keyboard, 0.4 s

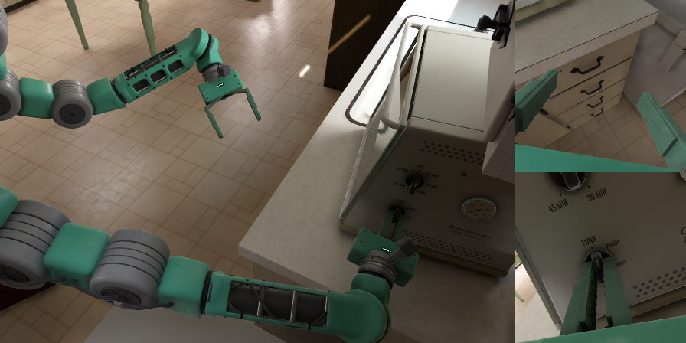R 276 628 486, 46 1 89, 88 12 -45, 10. L -54 677 830, 43 57 -69, -90 24 -37, 104. Base. Camera 752, 0 72 69, 100 1 0

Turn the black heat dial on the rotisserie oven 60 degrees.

R> a1 r1 i17 j33 x10
